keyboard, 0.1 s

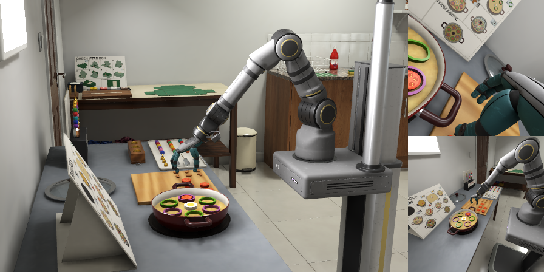R -59 510 1579, 0 100 0, -100 0 -5, 47, tips 12 10 105, 18 69 106, 3 69 106. Base. Camera 1424, 0 24 97, 100 0 0

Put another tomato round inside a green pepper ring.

> a1 w23
